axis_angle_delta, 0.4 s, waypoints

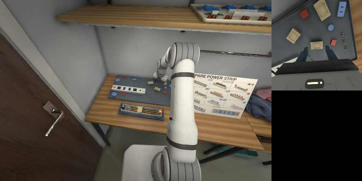R 667 -22 64, 0 0 -100, -47 -88 0, 61. Base. Camera 3 153 726, 67 3 -74, 4 -100 0

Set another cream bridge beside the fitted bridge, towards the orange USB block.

position: 0.0 0.0 -3.3; rotation: -0.30 -0.88 -0.37 0.3
